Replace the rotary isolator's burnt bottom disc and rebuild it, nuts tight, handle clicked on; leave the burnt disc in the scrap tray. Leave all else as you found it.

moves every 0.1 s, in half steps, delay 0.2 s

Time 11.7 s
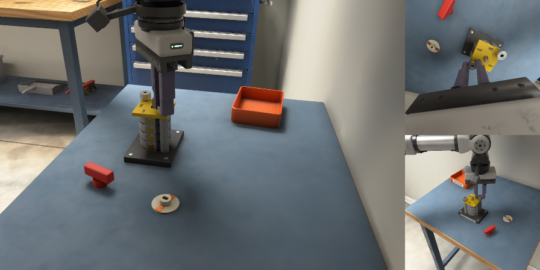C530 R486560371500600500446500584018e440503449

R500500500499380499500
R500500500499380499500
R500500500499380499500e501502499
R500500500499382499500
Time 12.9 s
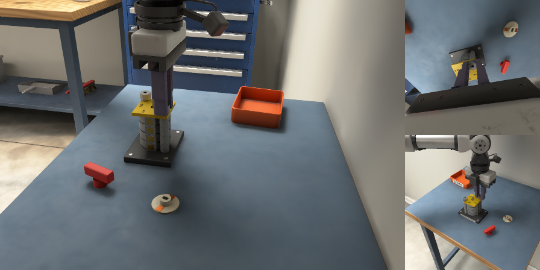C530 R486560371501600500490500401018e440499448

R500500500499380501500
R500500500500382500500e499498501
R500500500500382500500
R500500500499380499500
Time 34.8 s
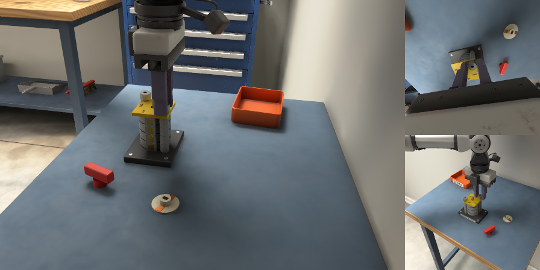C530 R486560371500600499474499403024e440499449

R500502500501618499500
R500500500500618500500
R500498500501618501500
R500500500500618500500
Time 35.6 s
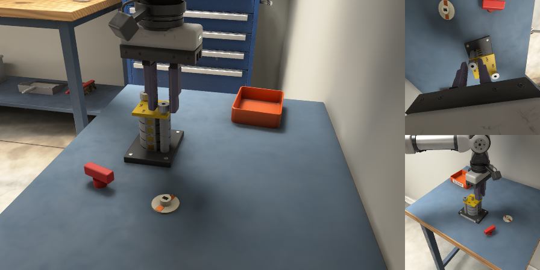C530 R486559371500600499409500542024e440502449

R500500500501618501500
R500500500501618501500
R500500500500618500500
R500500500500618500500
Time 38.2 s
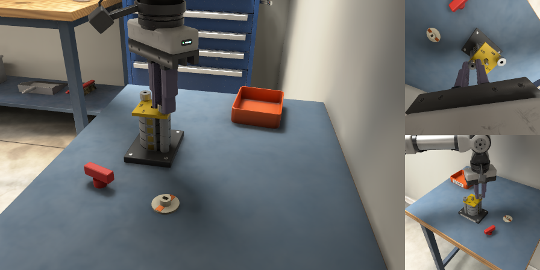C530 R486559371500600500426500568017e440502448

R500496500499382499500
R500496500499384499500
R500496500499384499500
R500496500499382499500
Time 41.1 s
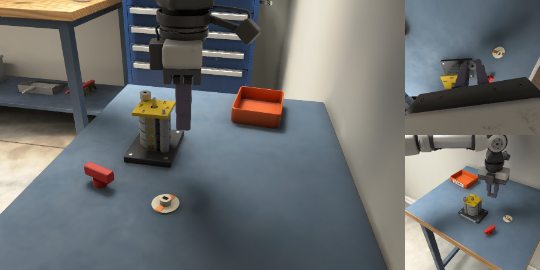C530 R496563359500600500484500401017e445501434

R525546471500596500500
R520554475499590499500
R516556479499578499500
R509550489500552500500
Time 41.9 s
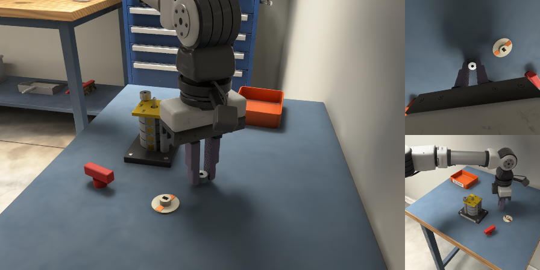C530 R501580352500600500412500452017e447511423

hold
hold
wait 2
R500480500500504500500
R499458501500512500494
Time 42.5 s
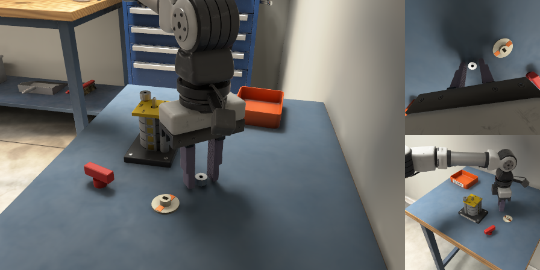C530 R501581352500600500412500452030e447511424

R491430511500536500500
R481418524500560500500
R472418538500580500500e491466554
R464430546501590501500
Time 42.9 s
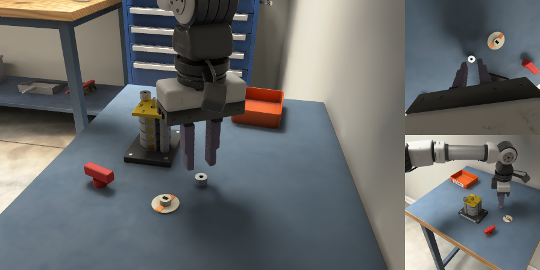C530 R500569354501600499404500474024e446505427

R461444552501594501500
R459452553501594501500
R458458554501594501500
R457462556501594501500
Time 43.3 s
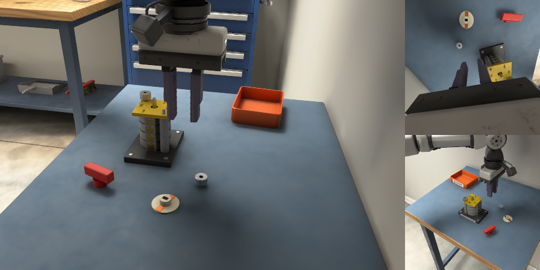C530 R493557363500600499404501528024e444501437

R454470561501594501500
R451476564501590501500
R455492560501578501500
R462512550501564501500
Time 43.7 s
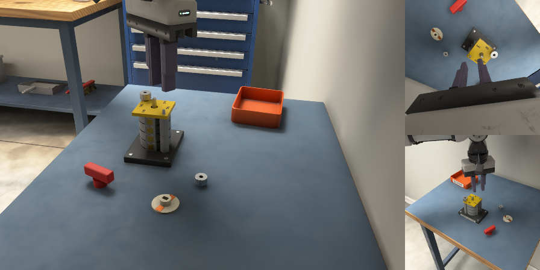C530 R484550374500600499441501581024e439497450

R474538533501550501500
R486554517501538501500
R494550506500522500500
R499536501500508500476
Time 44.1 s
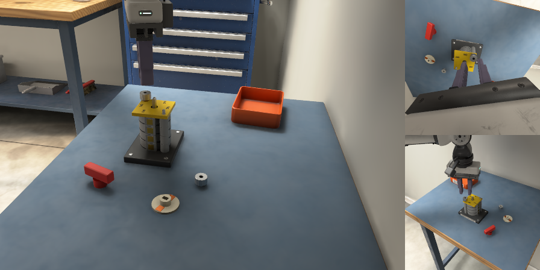C530 R477555383500600500482500598024e433501462

R500518500
R500508500
R500500500500500500500
R500500500
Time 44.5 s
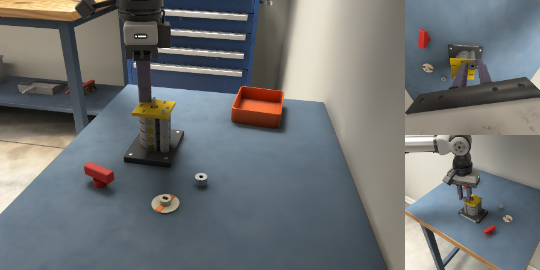C530 R477560383500600500486500599018e433503462

hold
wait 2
R500500500500456500500
R500500500500412500500e500504500
R500500500500388500500
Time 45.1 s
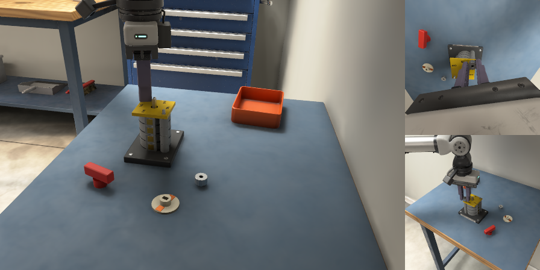C530 R477560383500600500485500599017e433503462

R500500500499386499500
R500500500499386499500
R500500500500386500500
R500500500500386500500
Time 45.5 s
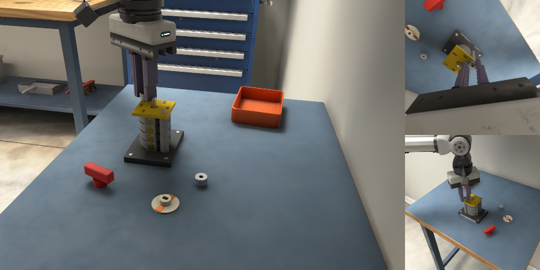C530 R477560383500600500415500553017e433503462

R500500500499386499500
R500500500499386499500e500500500
R500500500499386499500
R500500500500386500500
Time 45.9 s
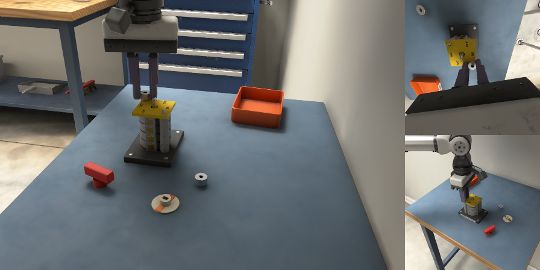C530 R477560383500600500401500487017e433501462

R500500500500386500500
R500500500500384500500
R500502500499384499500
R500502500499386499500
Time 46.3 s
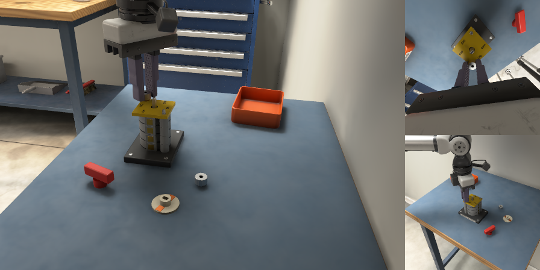C530 R477560383500600500448500415017e433500462

R501502501500386500500
R501502501500386500500e501494496
R501502501500386500500
R501502501500386500500
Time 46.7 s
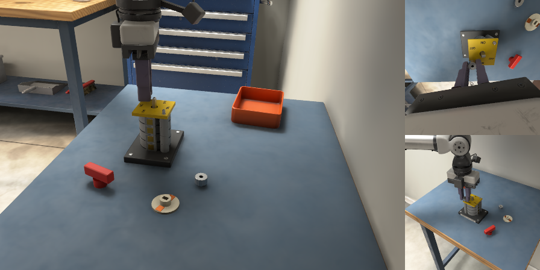C530 R477560383500600500514499401017e432498462

R501502501500386500500
R501502501500386500500
R501502501500386500500e500490497
R501502501500384500500
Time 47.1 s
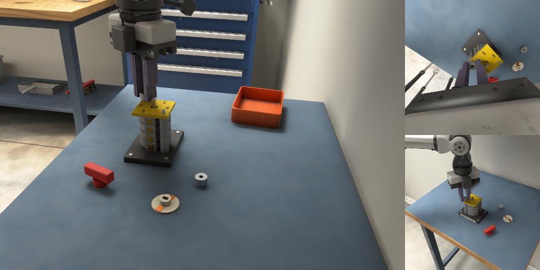C530 R477560383500600500580500440017e432496462

R501502501499392499510
R501502501499430499507
R501502501500470500500
hold
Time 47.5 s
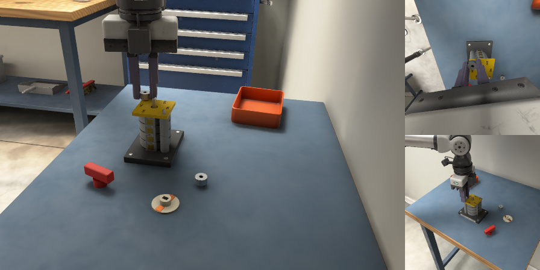C530 R477560384500600499599500515025e432493462

hold
hold
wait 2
R500500500500546500500
R500500500500592500500
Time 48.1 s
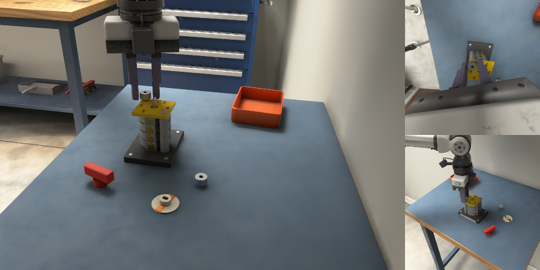C530 R477560384500600500598500517024e432493461

R500500500500618500500e501522504
R500500500500620500500
R499500499500620500500
R500500500501620499500
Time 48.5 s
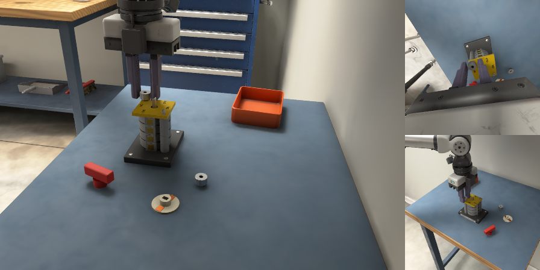C530 R477560384500600500595500468024e432495462

R500500500500620500500
R500500500500620500500
R500500500500620500500
R500500500500620500500
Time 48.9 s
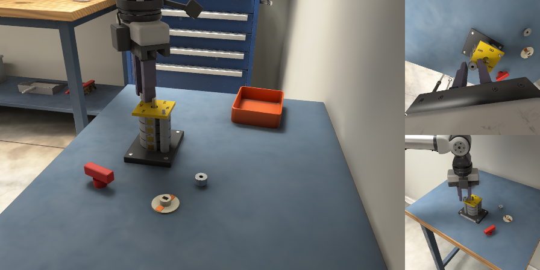C530 R477560384500600500530500405024e432498462

R500500500500620500500
R500500500500620500500
R500500500500620500500
R500500500500620500500
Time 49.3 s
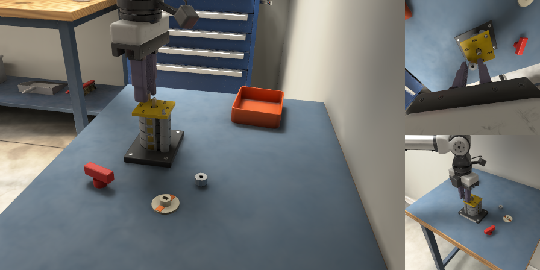C530 R477560384500600499459499409024e432499462

R500500500500620500500e503514497
R500500500500620500500
R500500500500620500500
R500500500501620499500
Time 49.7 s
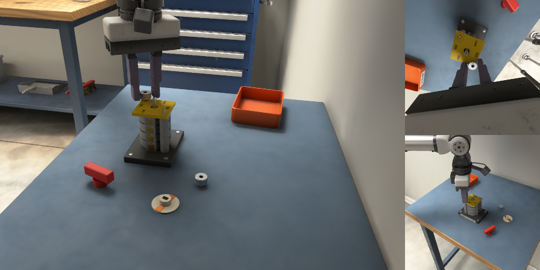C530 R477560384500600499402500478024e433502462

R499500499501620499500
R499500499501620501500
R500500500501620501500
R501500501500618500500
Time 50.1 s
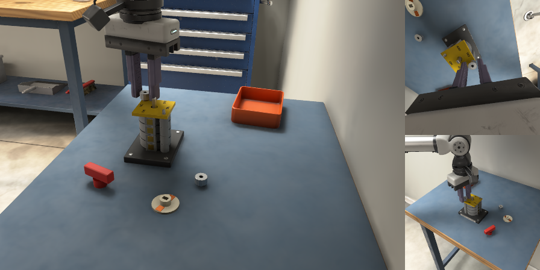C530 R477560383501600499413501549024e433502462

R500500500500618500500
R500500500500620500500
R501500499500620500500
R500500500500614500476e501512499
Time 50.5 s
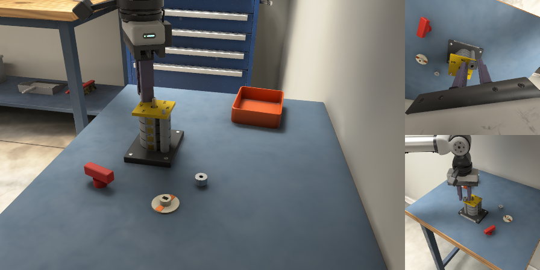C530 R477560383500600500487500599024e433503462

R500500500501580499500
R500500500501542499500
R500500500500514500500
hold
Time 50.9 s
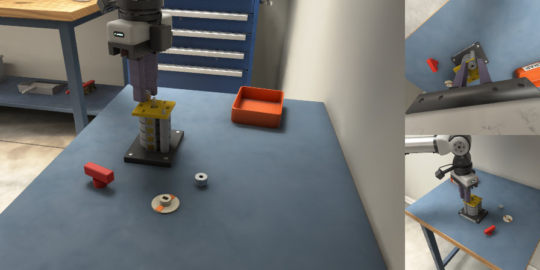C530 R477560383500600500548500588024e433505462

hold
hold
hold
R500500500500454500500
R500500500500406500500
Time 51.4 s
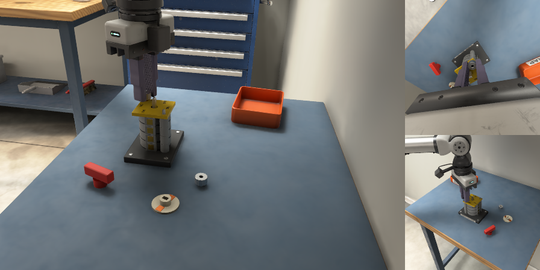C530 R477560383500600500553500585017e433505462

R500500500500380500500
R500500500500380500500
R500500500500380500500
R500500500500378500500e500500500
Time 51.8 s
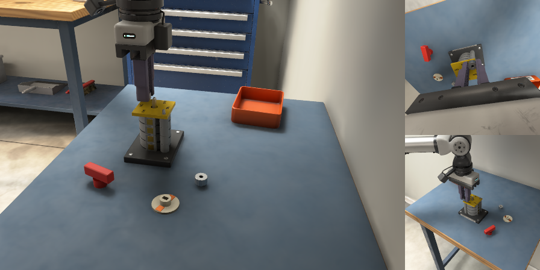C530 R477560383500600500505500600017e433504462

R500500500500378500500
R500500500499380499500
R500500500499380499500
R500502500499378499500
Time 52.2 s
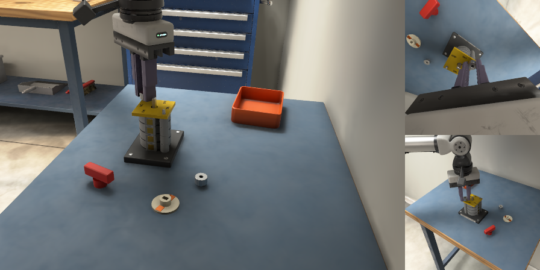C530 R477560384500600500429500571017e433503462

R500502500500378500500
R500502500500380500500e500498500
R500502500500380500500
R500502500499378499500
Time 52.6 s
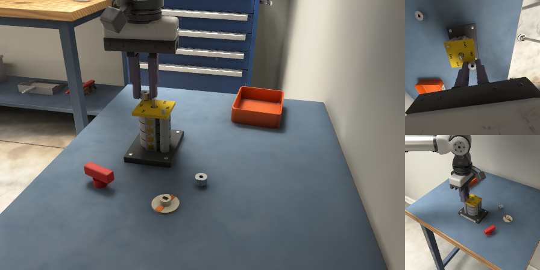C530 R477560384500600500400500495017e433501462

R501502499499378499500
R501502499500378500500
R501502499500380500500
R501502501500380500500e499494501
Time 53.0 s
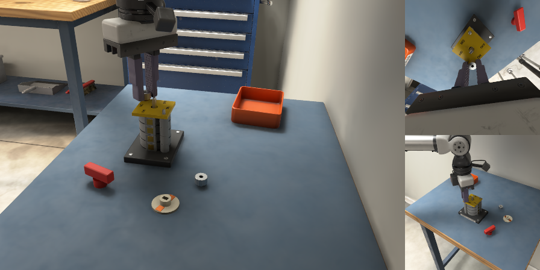C530 R477560383500600499445500416017e433499462

R501502501500378500500
R501502501500378500500
R501502501500378500500
R501502501500380500500e499496501
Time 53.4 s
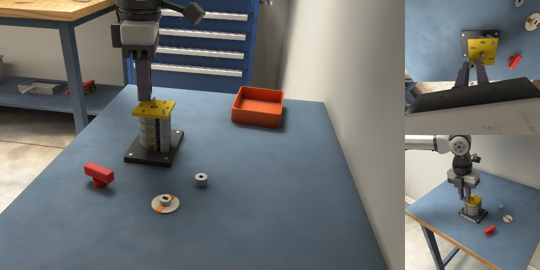C530 R477560383500600500515500401017e433498462

R501502501501378499500
R501502501501378499500
R501502501500378500500
R501502501500388500510
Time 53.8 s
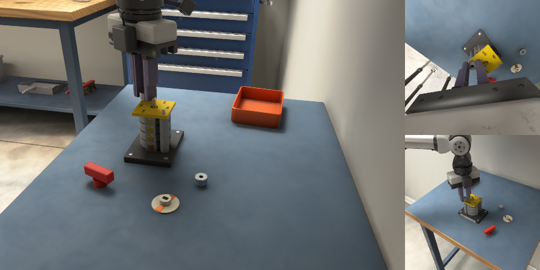C530 R477560383500600500584500445017e432496462

R501502501500426500507
R501502501501468499500
hold
hold
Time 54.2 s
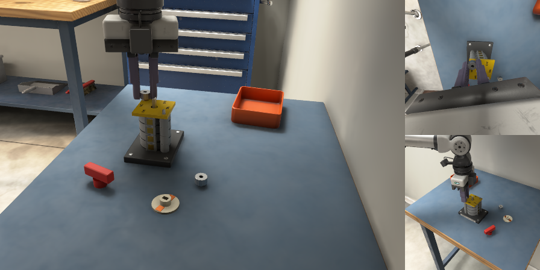C530 R477560383500600499599500514019e432493461

hold
hold
hold
hold
R500500500500546500500
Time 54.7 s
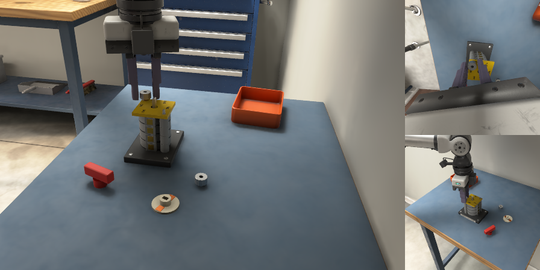C530 R477560383500600500599500517024e432493461

R500500500500592500500
R500500500500618500500
R500500500500620500500e500520506
R500500500500620500500
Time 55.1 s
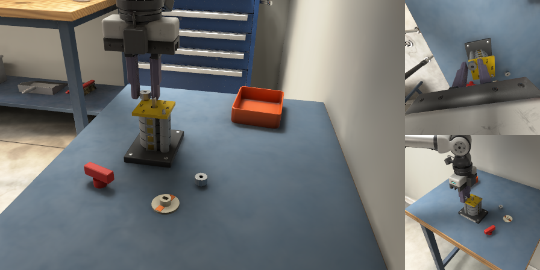C530 R477560383501600500597499478024e432494461

R500500500501620501500
R500500500501620501500
R499500499500620500500
R500500500500620500500
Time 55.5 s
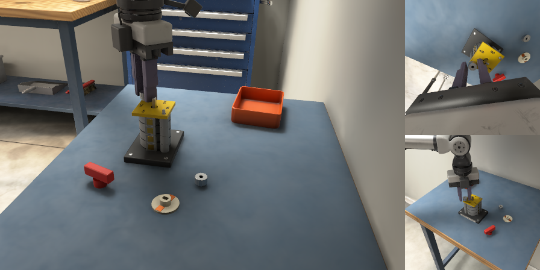C530 R477560384500600500549500413024e432497462

R500500500500620500500
R500500500500620500500
R500500500500620500500
R500500500500620500500
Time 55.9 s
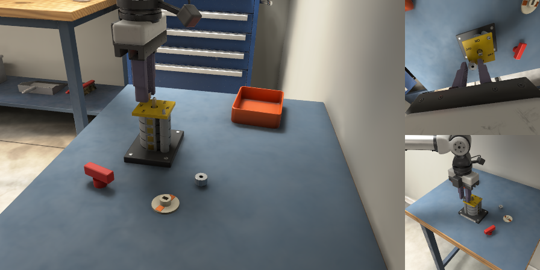C530 R477560383500600499459500409024e433499462

R500500500500620500500
R500500500500620500500e503514497
R500500500500620500500
R500500500500620500500
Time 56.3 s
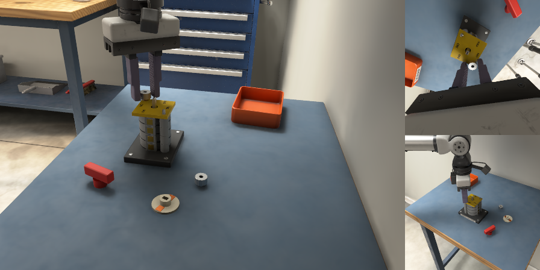C530 R477560384500600499409500459024e433500462

R500500500500620500500
R500500500503620500500
R500500500501618499500
R500500500500620500500
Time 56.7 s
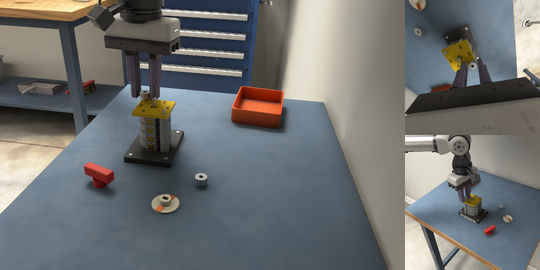C530 R477560384500600499408500539024e433503463

R500500500500620500500
R500498500501620501500
R500498500501620501500
R500500500500620500500
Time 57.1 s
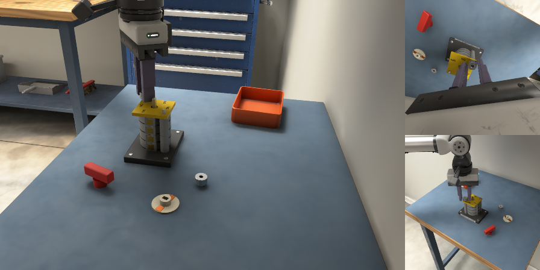C530 R477560384500600499467501594024e433503462

R500500500500612500476e501510499
R500500500500578500500
R500500500500542500500
hold
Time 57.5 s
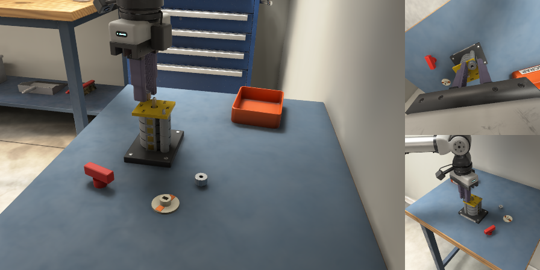C530 R477559384500600500544500590024e433504462

hold
hold
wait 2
R500500500500454500500
R500500500500408500500
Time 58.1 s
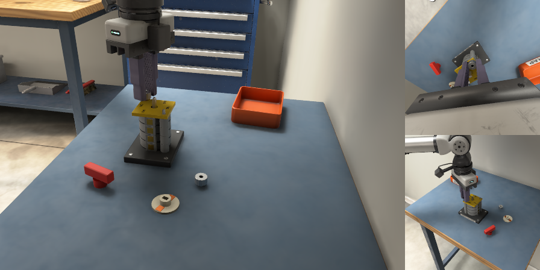C530 R477559383500600499553500585018e433505462

R500500500500382500500
R500502500500380500500
R500502500500378500500e500500500
R500502500500378500500
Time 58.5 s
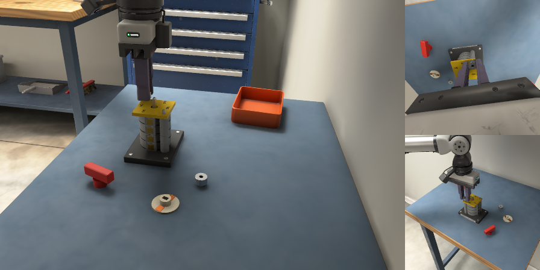C530 R477559383500600500495500600018e433504462

R500502500500380500500
R500502500500380500500
R500502500500378500500
R500502500500378500500e500498500
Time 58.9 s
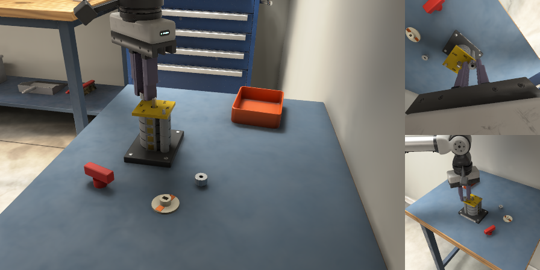C530 R477559383500600500423500564018e433503462

R500502500500378500500
R500502500499380499500
R500502500499380499500
R500502500500378500500
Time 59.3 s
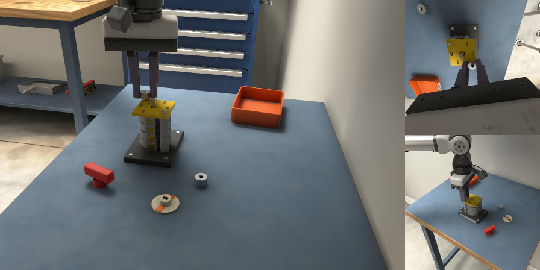C530 R477559384500600500401500485018e433502462

R500502500500378500500e500498500
R501502499500378500500
R501502499500380500500
R501502501500380500500
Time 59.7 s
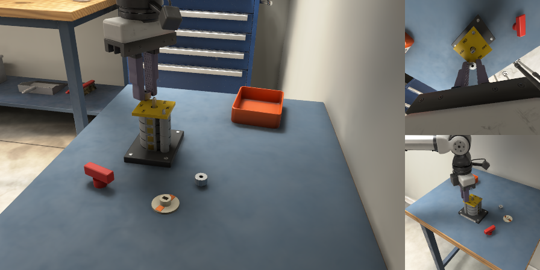C530 R477559383500600499445500416018e433500462

R501502501500380500500
R501502501500378500500
R501502501500378500500
R501502501500378500500e500492497
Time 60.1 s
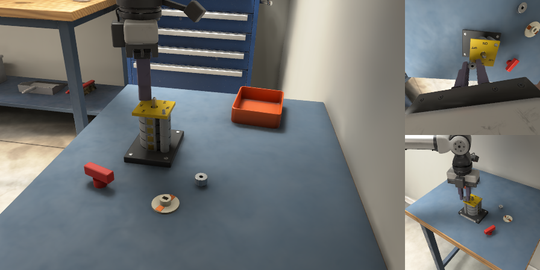C530 R477559383500600499535500406018e432497462

R501502501501378499500
R501502501501378499500
R501502501500380500500
R501502501500388500510e497492503
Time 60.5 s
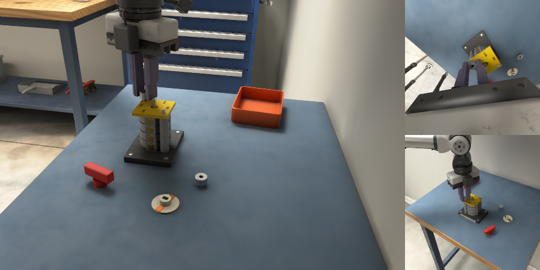C530 R477559383500600500593500464018e432495462

R501502501500426500506
R501502501501468499500
hold
R500500500500500500500
